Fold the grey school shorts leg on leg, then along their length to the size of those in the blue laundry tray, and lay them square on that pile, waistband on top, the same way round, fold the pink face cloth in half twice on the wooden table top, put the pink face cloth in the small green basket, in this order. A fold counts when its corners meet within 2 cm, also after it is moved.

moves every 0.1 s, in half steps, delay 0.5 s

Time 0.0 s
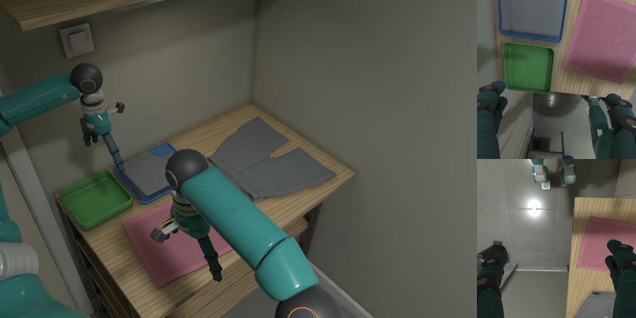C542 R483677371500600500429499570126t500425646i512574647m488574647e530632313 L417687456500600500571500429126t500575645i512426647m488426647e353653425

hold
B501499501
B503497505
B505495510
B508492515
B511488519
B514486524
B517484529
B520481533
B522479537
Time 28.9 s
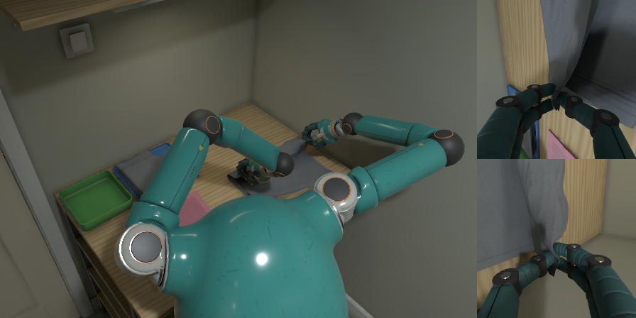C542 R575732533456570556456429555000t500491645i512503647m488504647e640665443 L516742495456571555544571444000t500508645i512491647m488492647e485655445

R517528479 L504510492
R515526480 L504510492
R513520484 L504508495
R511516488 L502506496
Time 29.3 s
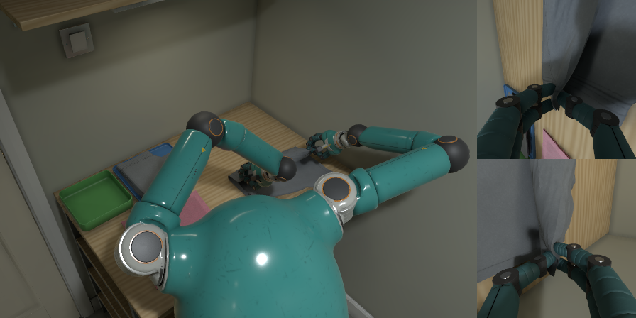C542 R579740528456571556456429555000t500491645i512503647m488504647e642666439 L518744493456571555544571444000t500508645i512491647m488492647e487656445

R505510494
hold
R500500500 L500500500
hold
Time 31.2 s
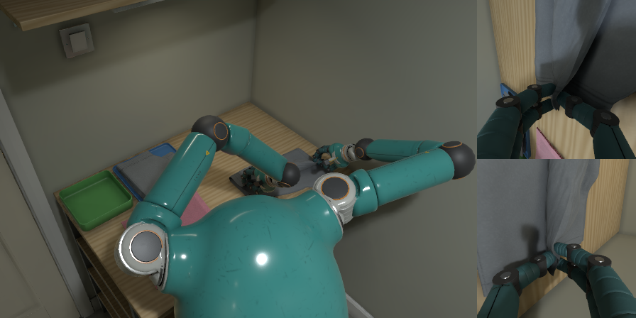C542 R585747522456571555456429556000t500491645i512503647m488504647e643666435 L520746490455570555544571445000t500508645i512491647m488492647e489658444

Rt500486502i500515501m500514501 Lt500514501i500488501m500488500
Rt500494501i500507501m500506501 Lt500506500i500494500m500495500
Rt500499500i500502500 Lt500501500i500498500
hold
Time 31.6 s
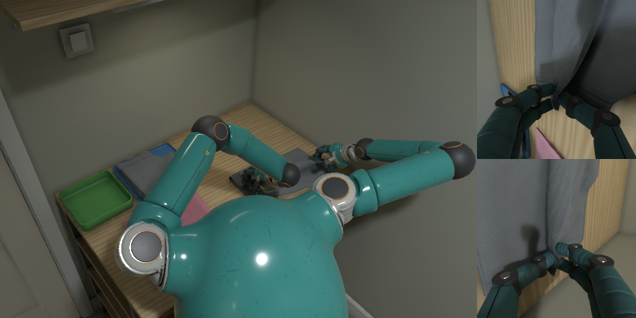C542 R585746522456571555456429556002t500489644i512509646m488509646e643666435 L520747490455570555544571445006t500512644i512489646m488488646e489658444

Ri500499500m500499500 L500498500i500501500
Lt500499500
R500498500 L500498500
hold
R500498500 L500498500
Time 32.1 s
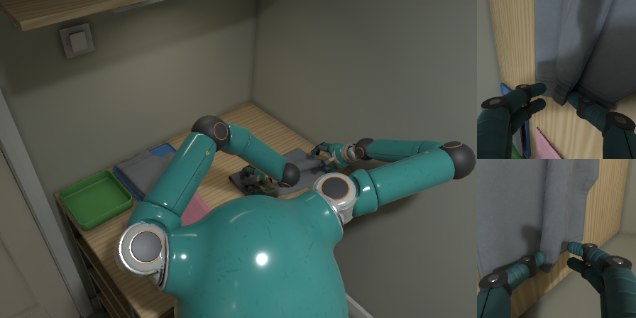C542 R585746522456571555456429556027t500477645i512522646m488522647e643666435 L520747490455570555544571445028t500523645i512478647m488479646e489658444

R501498497
R504498495498500497500 L505498497498500497500
R509500489495500496500 L509498492494500495500
R511500485494500495500 L511500488494500495500
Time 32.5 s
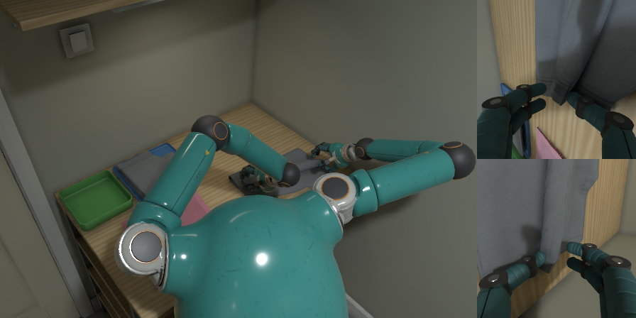C542 R585746522456571555456429556026t500478645i512521647m488521647e643666434 L520746490455570555544571445026t500522645i512479646m488479646e489658444

R515500483493500493500 L511500485494500495500
R515500480491500494500 L513500484491500494500
R517502479491500494500 L515500483490500492500
R518502477490500492500 L515502480492500491500
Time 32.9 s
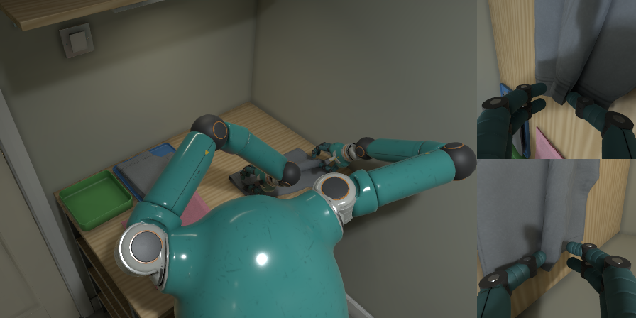C542 R585746521457572554455431556026t500478645i512521647m488521647e643666434 L521746490456572554545570444026t500522645i512479646m488479646e489658444

R519502475490500492500 L517502479491500494500
R519500475490500492500 L517500479490500492500
R522500475490500492500 L517500479490500492500
R519502475490500492500 L517502479490500492500
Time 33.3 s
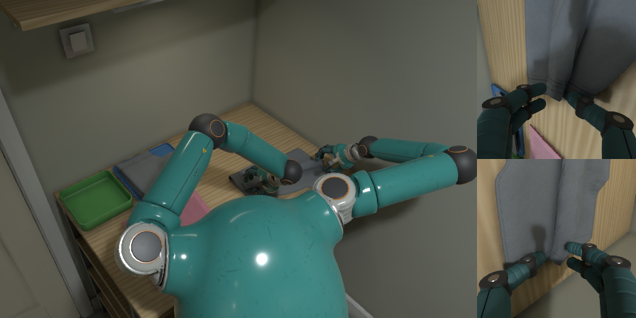C542 R589746516460578549452437561026t500478645i512521647m488521647e644666429 L524746486460578549549563440026t500522645i512479646m488479646e487657445

R519502475493500493500 L517502479491500494500
R520500476493500493500 L516500481493500493500
R518500477491500494500 L516500481493500493500
R515502480492500496500 L515502483493500493500e503496498
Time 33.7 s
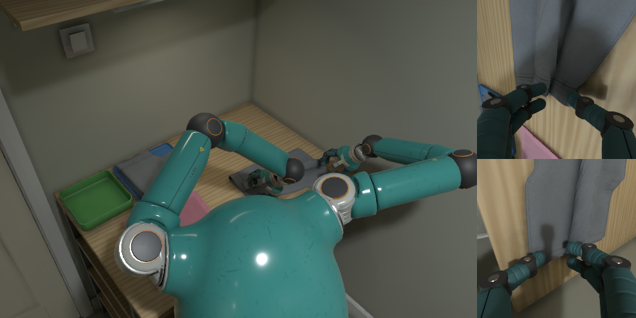C542 R594746511465583543448445565026t500478645i512521647m488521647e645665425 L528746481465583544552556435026t500522645i512479646m488479646e486657445

R513500484494500495500 L511502485494500495500e505494497
R509500489 L506500491
hold
hold
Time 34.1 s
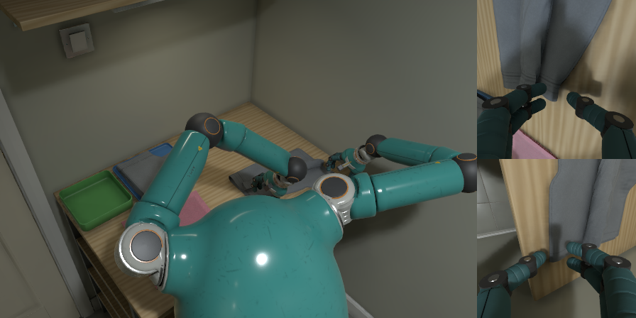C542 R598747505470588538446452569026t500478645i512521647m488521647e645664422 L531747476469587538554549432026t500522645i512479646m488479646e485657446

L500500500
R498498501t500496500i500504500m500504500
R497490502502496499500t500487500i500513500m500513500 L499494498499496498500
R494484502502490496500t500480500i500521500m500521500 L496488498498492497500
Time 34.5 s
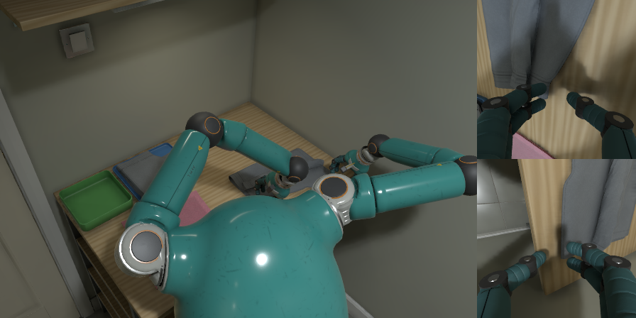C542 R600747502472589535445455570026t500478645i512521647m488521647e645664420 L533747474471589536556546431026t500522645i512479646m488479646e486657445

R490478502504488495500t500475500i500526500m500526500 L492484496499488496500
R485476506505488494500t500473500i500527500m500527499 L491484494499488496500
R480474509505486494500t500478500i500523499m500524499 L489482495498486494500
R472474509504484492500t500485500i500515499m500515499 L485478496497484492500
R468474513506482491500 L479476495497482492500
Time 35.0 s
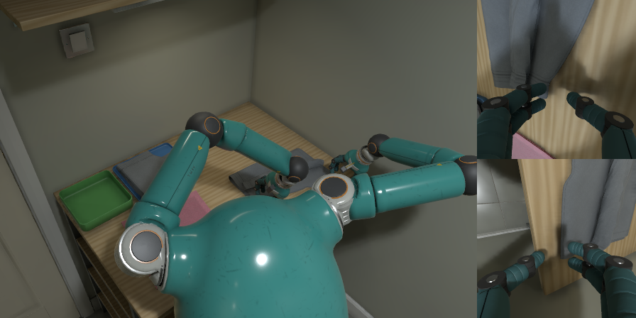C542 R600746503472589535443455568040t500470645i512528647m488528647e645664420 L533746474471589535557545432026t500522645i512479646m488479646e485656445

R463474516506480491500 L475476495497482492500
R455476519506478491500 L472476495497480492500
R450480520506478491500 L468476496497478492500
R446484520508478490500 L463474496497478492500
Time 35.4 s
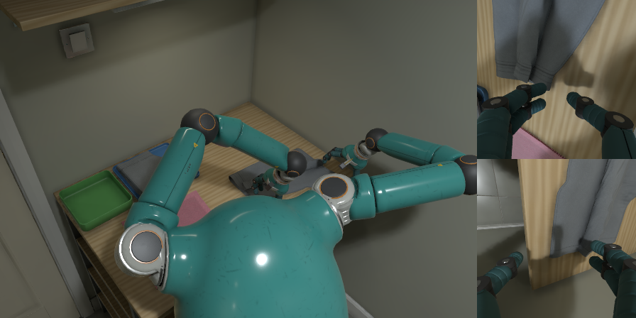C542 R596740504472589536434456560100t500441646i512558647m488559647e645664421 L531742472472591531566542437026t500522645i512479646m488479646e481653446

R443486523508478490500 L459474497496478491500
R441492524508476490500 L454474498496478491500
R441496527508476490500 L451476500496476491500
R441500524508476490500 L447476500496476491500
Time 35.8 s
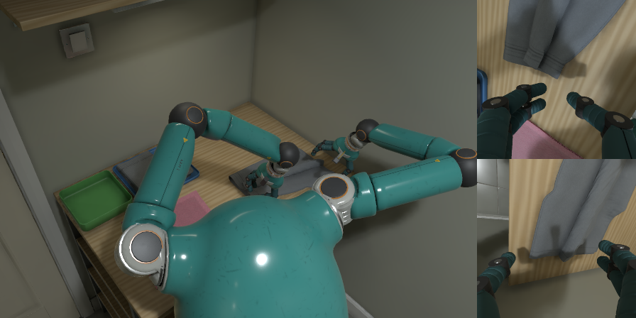C542 R587735508473590535422458547109t500436646i512563646m488562647e644663429 L525737471474593525577536447026t500522645i512479646m488479646e472649446

R443504523509476489500 L445476502496476491500
R444510522509476489500 L443476503496476491500
R449512521508476490500 L441478502496476491500
R452516519508474490500 L437480504496476491500
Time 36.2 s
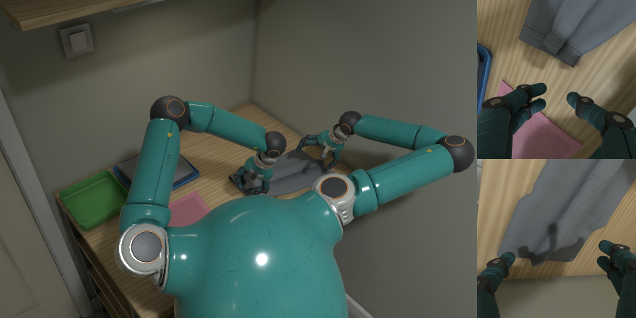C542 R576732512474590536413462532110t500436646i512563646m488562647e641662438 L517732470476595519586530459026t500522645i512479646m488479646e463646446

R458520517508474490500 L440480508496476491500
R464522515508476490500e471498539 L440482508496478491500
R469522512508478490500 L441484509497478492500
R474522508508478490500 L441486509497478492500
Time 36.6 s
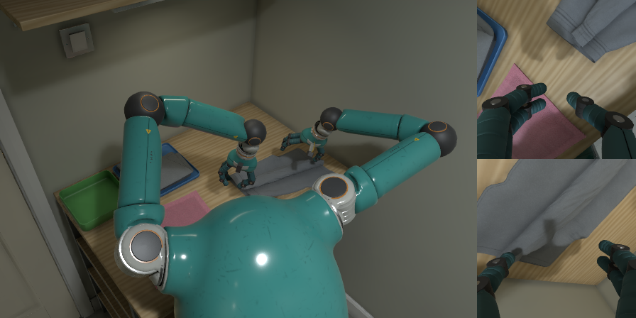C542 R562734517475590537405469511110t500436646i512563646m488562647e634662455 L504726470482598512595521477026t500522645i512479646m488479646e445642443

R480526506508478490500 L444488510497478492500
R485522506508480490500 L448490512497480492500e454500476
R488522504506480491500 L450492513497482492500e462500477
R492520503506482491500 L453492513497482492500
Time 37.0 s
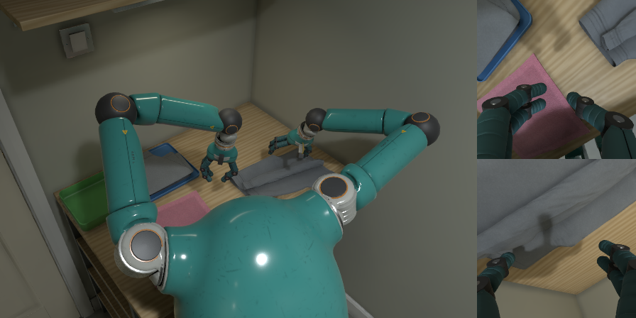C542 R553738521475590537403477491110t500436646i512563646m488562647e627662464 L490721472487599507599513494026t500522645i512479646m488479646e430642439

R494518502506484491500 L458492512498484494500
R496516501505484494500 L462494512497486495500
R497516499504486495500 L468496513497486495500
R498512501504488495500 L472496512499488496500
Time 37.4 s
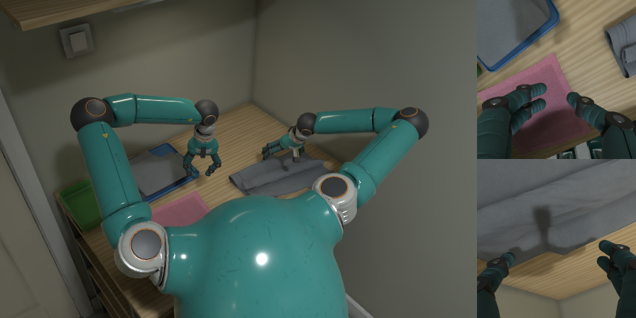C542 R548743523476589538404485474110t500436646i512563646m488562647e624664468 L478719474493600503599507509026t500522645i512479646m488479646e419642433

R498508501502490496500 L477498509501490497500
R500504500 L486500505499494498500
hold
hold
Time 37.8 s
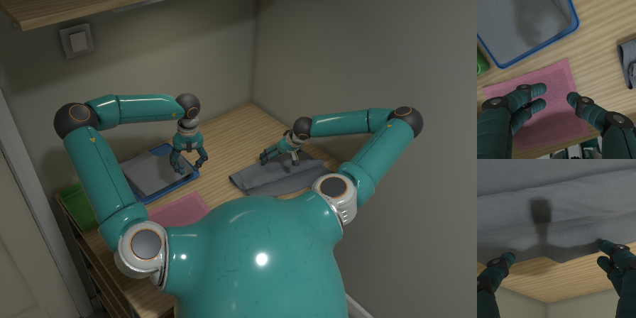C542 R547747523476589539408492462110t500436646i512563646m488562647e622665470 L469717477498600500598502521026t500522645i512479646m488479646e413644430

R500500500502500499500
hold
R500500500500500500500
hold
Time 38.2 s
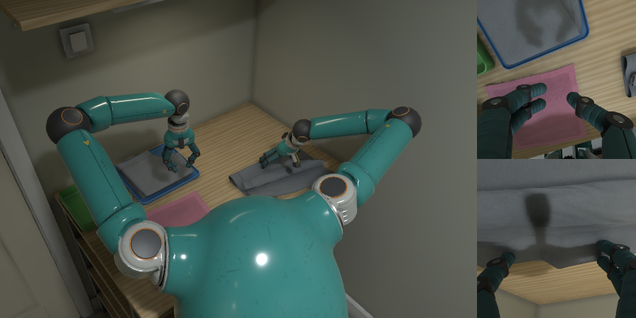C542 R547749523476589539410495456110t500436646i512563646m488562647e622665471 L465717478500600500596500527026t500522645i512479646m488479646e411645429

hold
hold
R500504500
R500508500
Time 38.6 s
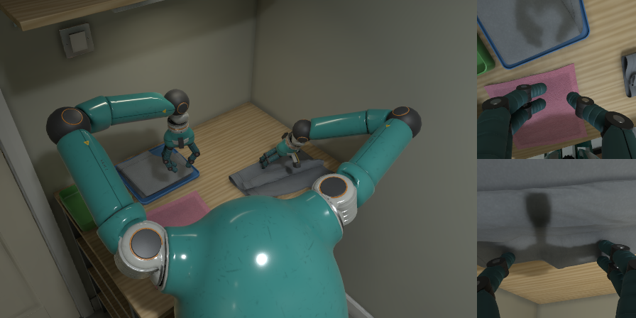C542 R547749523477589539410496456110t500436646i512563646m488562647e622665471 L465717478500600500596500527026t500522645i512479646m488479646e411644429

hold
R500504500
hold
R500502500
R500502500
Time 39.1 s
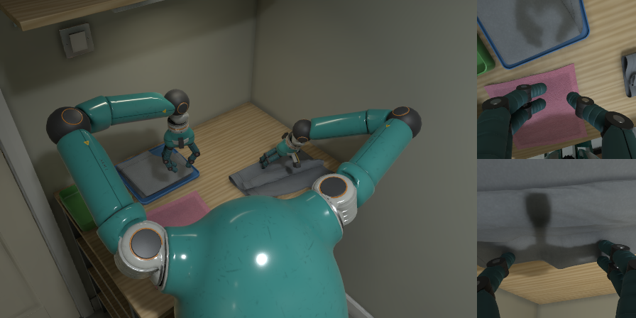C542 R547749523477589539410495457110t500436646i512563646m488562647e622666471 L465717478500600500596500527026t500522645i512479646m488479646e411644429

hold
R499502498
R499502498
R500502500
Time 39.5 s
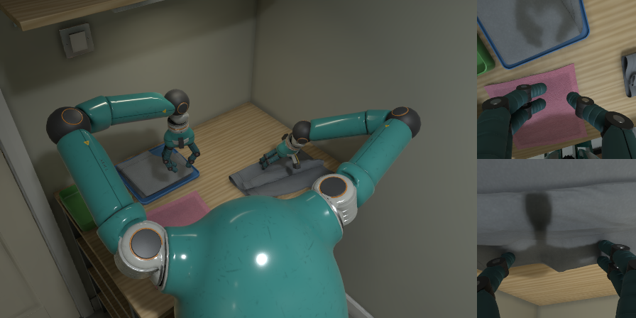C542 R547750523477589539410495457110t500436646i512563646m488562647e621666471 L465717478500600500596500527026t500522645i512479646m488479646e411644429

R500502500
R500504500
hold
hold
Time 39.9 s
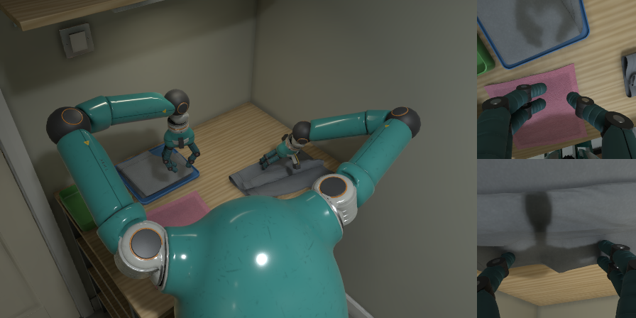C542 R547751523477589539410495457110t500436646i512563646m488562647e621666471 L465717478500600500596500527026t500522645i512479646m488479646e411644429

hold
R500498500
R500496500
R502498496
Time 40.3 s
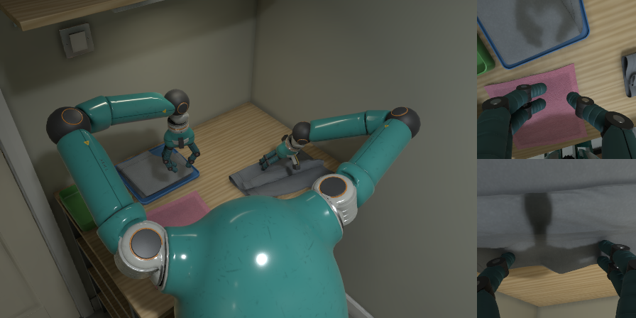C542 R547751523477589539410495457110t500436646i512563646m488562647e621666471 L465717478500600500596500527026t500522645i512479646m488479646e411644429

R504500492
R507500485
R507500483
R509500482
R510500479
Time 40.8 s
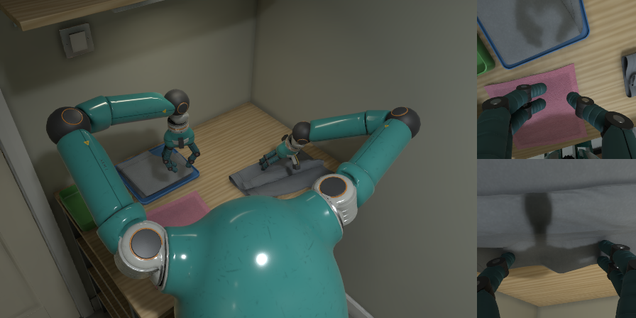C542 R547751523477589539410495457110t500436646i512563646m488562647e622666471 L465717478500600500596500527026t500522645i512479646m488479646e411644429

R511500478
R511500478
R511500478
R511500478
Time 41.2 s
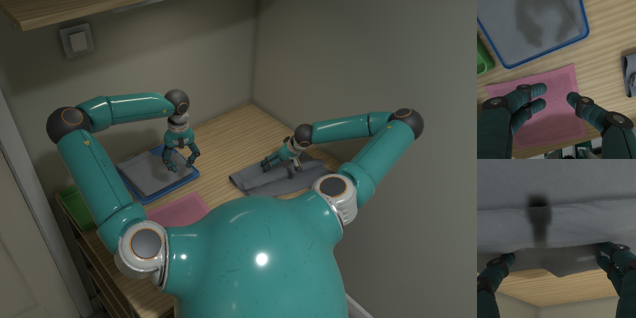C542 R549751519477589539410495457110t500436646i512563646m488562647e624666469 L465717478500600500596500527026t500522645i512479646m488479646e411644429

R510500479
R510500479
R508500480
R509500484
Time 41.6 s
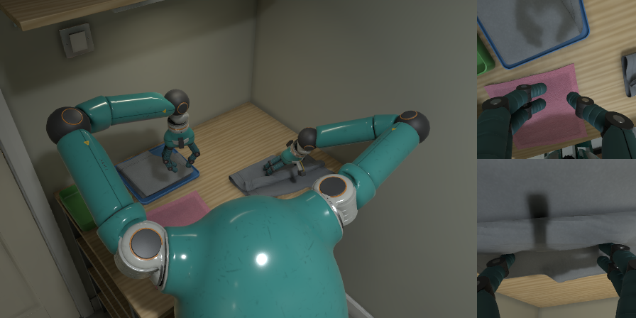C542 R551751514477589539410495457110t500436646i512563646m488562647e627665465 L465717478500600500596500527026t500522645i512479646m488479646e411644429

hold
R501500497
hold
hold
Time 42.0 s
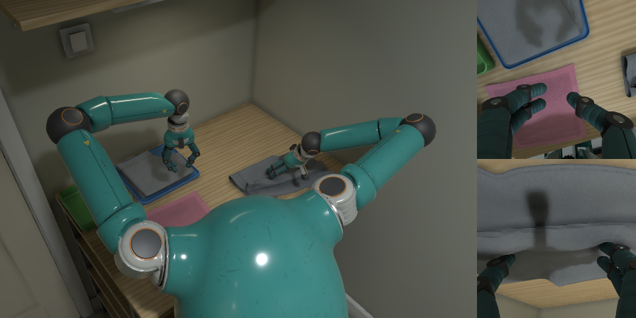C542 R553751510477589539410496457110t500436646i512563646m488562647e629665462 L465717478500600500596500527026t500522645i512479646m488479646e411644429

hold
hold
hold
Re508512497
hold
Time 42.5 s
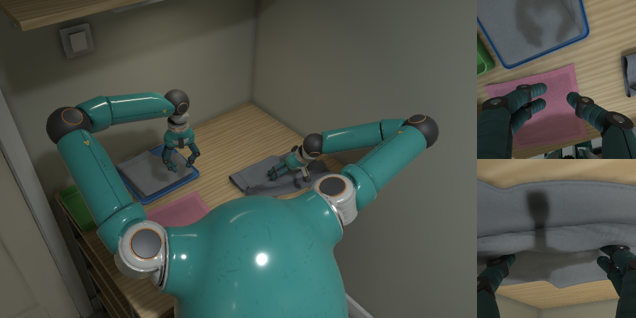C542 R554751508477589539410495457110t500436646i512563646m488562647e630665461 L465717478500600500596500527026t500522645i512479646m488479646e411644429

Re505514497
hold
Re503512498
hold
Re508516497
hold
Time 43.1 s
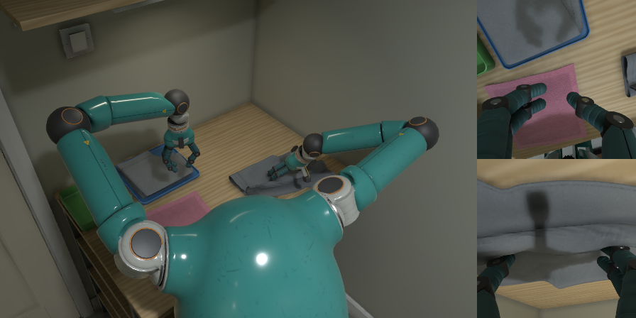C542 R554751508477589539410495456110t500436646i512563646m488562647e631667461 L466717478500600500596500527026t500522645i512479646m488479646e411644429

Re505518497
hold
Re505516497
Re505520497
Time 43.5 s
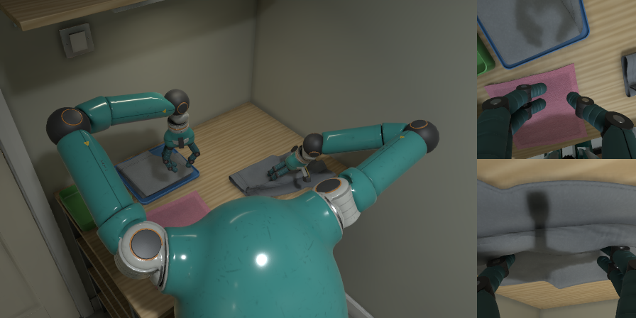C542 R554750508477589539410496456110t500436646i512563646m488562647e632670460 L465717478500600500596500527026t500522645i512479646m488479646e411644429

Re505524497
Re505526497
Re505528497
Re508526494
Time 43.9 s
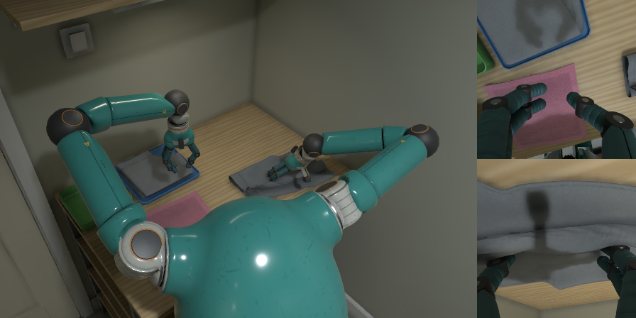C542 R554750508477589539410496456110t500436646i512563646m488562647e633673460 L465717478500600500596500527026t500522645i512479646m488479646e411645429

Re508532494
Re505546494
R498500501e507550493
R500500500e504552492
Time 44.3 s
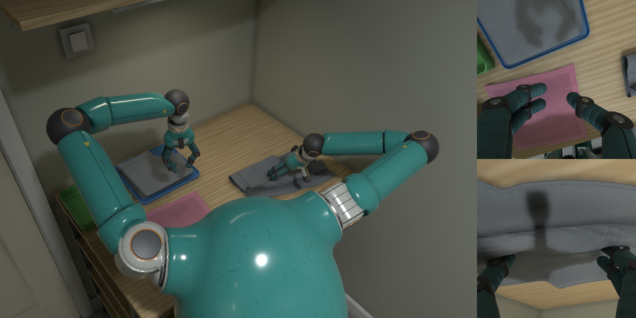C542 R554750508477589539410495457110t500436646i512563646m488562647e634678459 L465717478500600500596500527026t500522645i512479646m488479646e411644429

R504502495e508530490
R506498491e506500491
R509500484
R511500480
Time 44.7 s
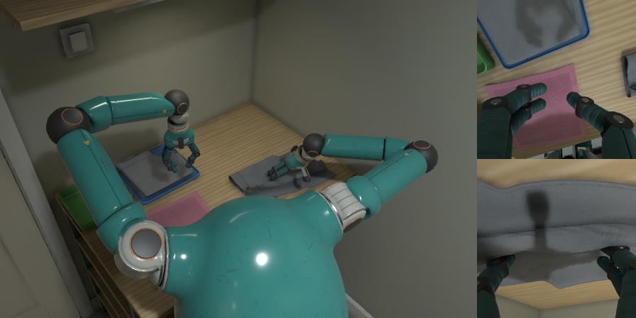C542 R554750508476589539410495457110t500436646i512563646m488562647e636687457 L465717478500600500596500527026t500522645i512479646m488479646e411644429

R514500478
R514500478
R514500478
R516498477
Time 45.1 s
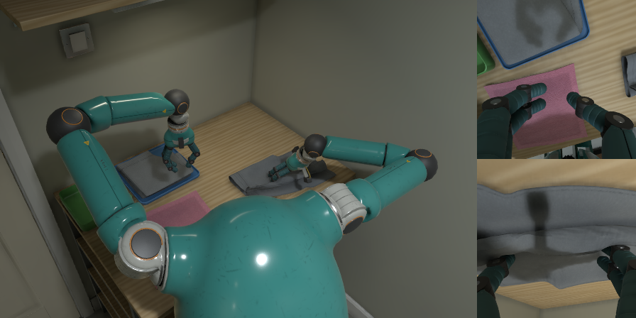C542 R555751506477589539410495457110t500436646i512563646m488562647e637689455 L465717478500600500596500527026t500522645i512479646m488479646e411645429

R516498477e506454481
R513498476e506470481
R510498476
R512498475
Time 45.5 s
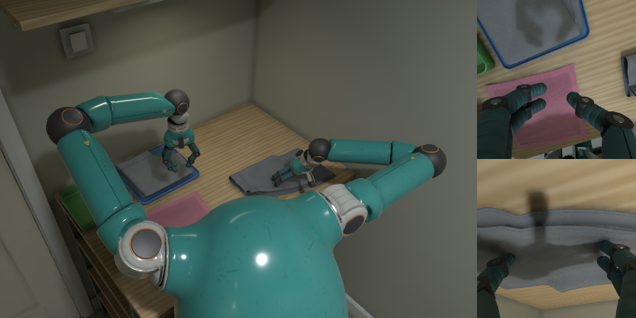C542 R558751502477589539410496457110t500436646i512563646m488562647e639681452 L465717478500600500596500527026t500522645i512479646m488479646e411645429

R514494478
R516492477
R512492482
R509492489e508510480
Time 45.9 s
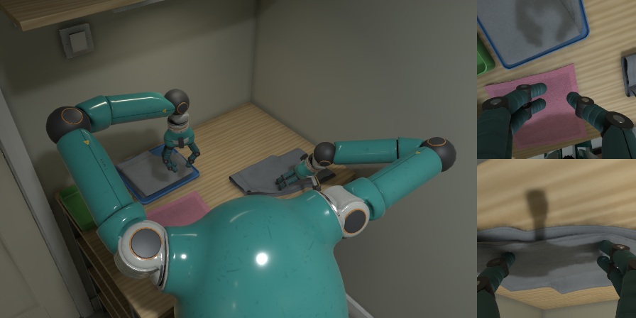C542 R561750496477589539410495457110t500436646i512563646m488562647e641674447 L465717478500600500596500527026t500522645i512479646m488479646e411644429

R512492492e503470486
R509494492e495434496
R503494491e490430502
R503496491e488446501
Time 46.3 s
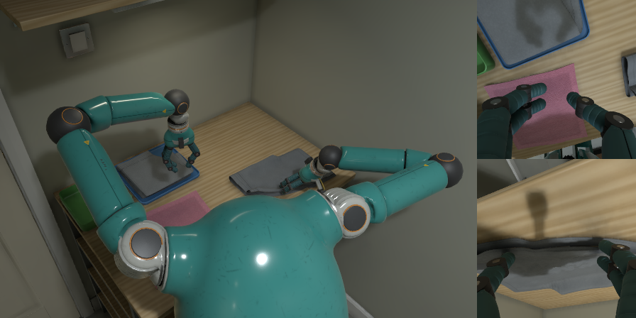C542 R564749492477589539410495457110t500436646i512563646m488562647e645682440 L466717478500600500596500527026t500522645i512479646m488479646e411644429

R501496494e493468500
R499498496
hold
hold
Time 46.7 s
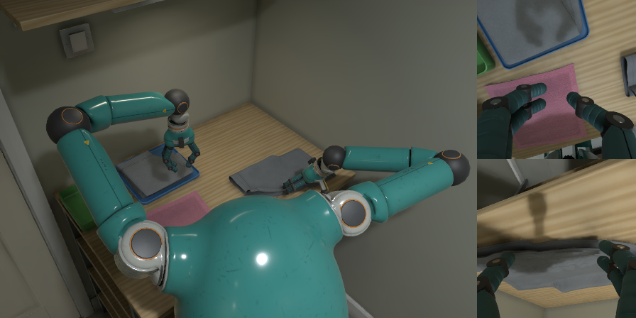C542 R566747490477589539410496456110t500436646i512563646m488562647e645672438 L465717478500600500596500527026t500522645i512479646m488479646e411644429

R504494509497498499500t500502500i500498500m500498500
R506486520495498496500t500511500i500489500m500490500
R508480529494498495500t500512500i500487500m500488500
R510480535494496495500t500510500i500488500m500488500
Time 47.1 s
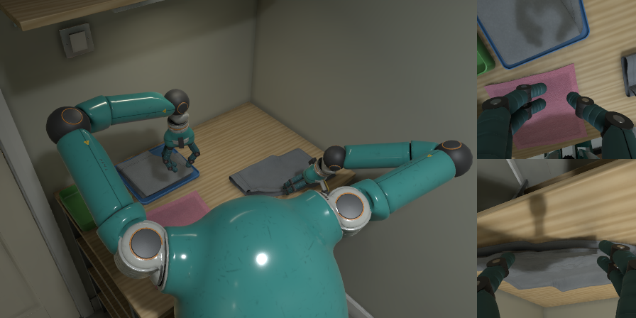C542 R566746489477589539410496457110t500436646i512563646m488562647e644668438 L465717478500600500596500527026t500522645i512479646m488479646e411644429

R513482540493494493500t500506500i500488500m500488500
R516484545490494492500t500504500i500487500m500488500
R520488550490494492500t500505499i500488500m500488500
R521492551490494492500t500507499i500488500m500488500
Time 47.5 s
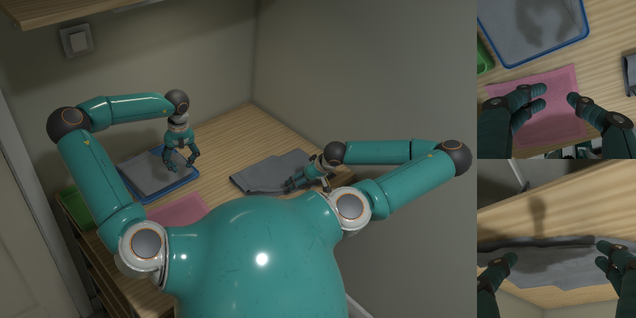C542 R567744491478590537410496456098t500442646i512557646m488557647e644668439 L465717478500600500596500527026t500522645i512479646m488479646e411644429

R523498550490494492500t500509500i500488500m500488500
R523504547490494492500t500509500i500488500m500488500
R524510545489492491500t500511500i500488500m500488500
R525516539489492491500t500512500i500495500m500495500
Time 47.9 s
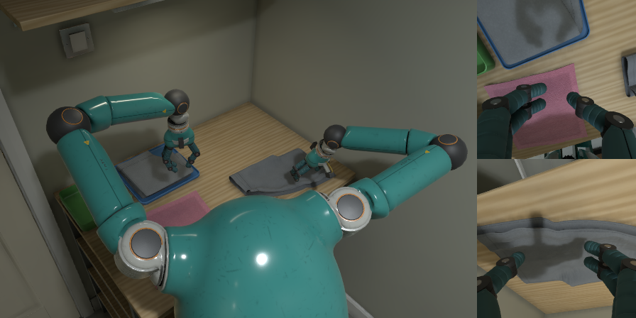C542 R571740502481594529413497452073t500450646i512540646m488541647e640665444 L465717478500600500596500527026t500522645i512479646m488479646e411644429

R522518531489494491500t500512500i500496500m500495500
R519520524490494490500t500512500i500498500
R517522517490494490500t500504499i500494499m500494499
R515522511490494492500t500502500i500499500m500499500
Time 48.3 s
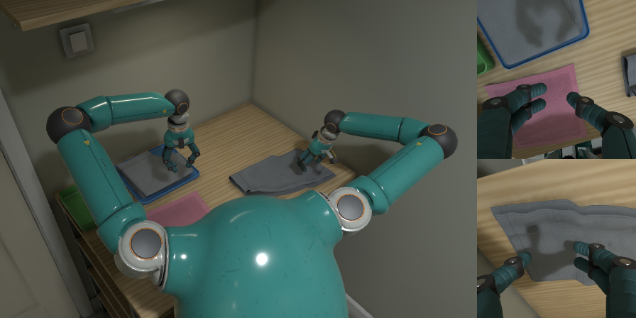C542 R576741512486597520415498447048t500461645i512526647m488527647e635662451 L465717478500600500596500527026t500522645i512479646m488479646e411644429

R512520506490494492500t500505499i500497499m500496499
R510520500492494491500t500513497i500492498m500492498e484506519
R506516498493494493500t500501500i500499500m500499500e487504514
R507512495492496496500t500498501i500503501m500503501e488500511
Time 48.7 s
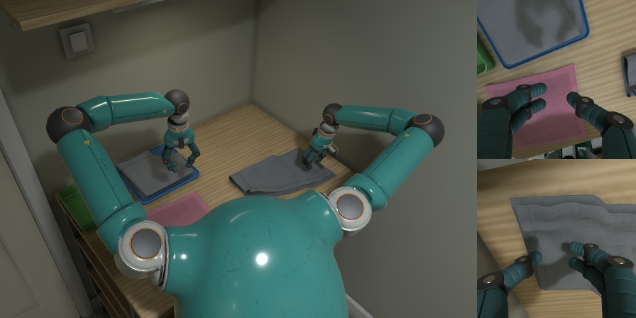C542 R580746518492599511418500443031t500474645i512522646m488522646e628660458 L465717478500600500596500527026t500522645i512479646m488479646e411644429

R505506497494496495500e487494509
R505506497497498495500
R505502494
R511502488497500499500m500501500
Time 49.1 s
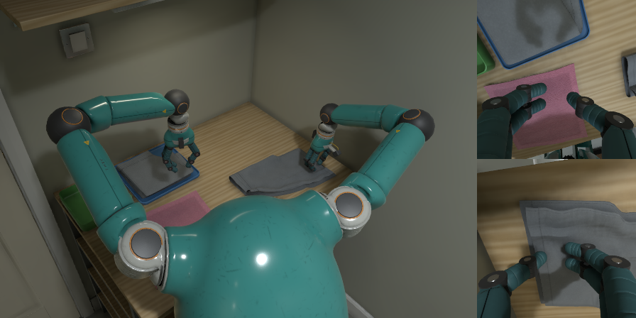C542 R582750518497600503421500439017t500482644i512517645m488517645e625661462 L465717478500600500596500527026t500522645i512479646m488479646e411644429

R511500485
R511500485
R511500485
R513500486
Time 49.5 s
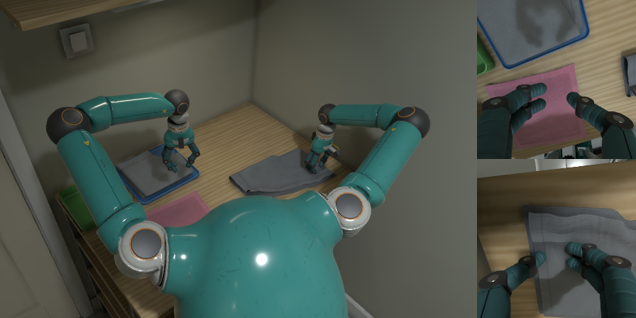C542 R583751517500600500422500438027t500477645i512521646m488521647e623660463 L465717478500600500596500527026t500522645i512479646m488479646e411645429

R513502486
R511502488
R513500486
R511500485
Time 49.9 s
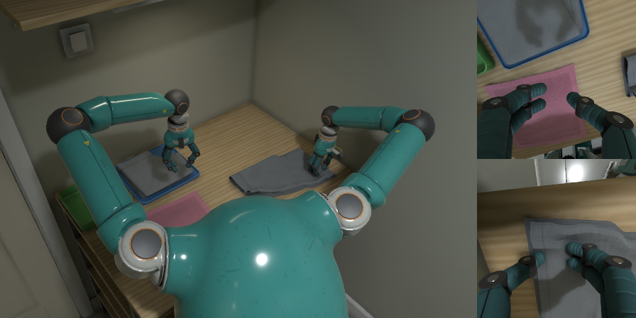C542 R586751514500600499422500438027t500477645i512521646m488522647e626660460 L465717478500600500596500527026t500522645i512479646m488479646e411645429

R511500485
R511500488
R507502493
hold
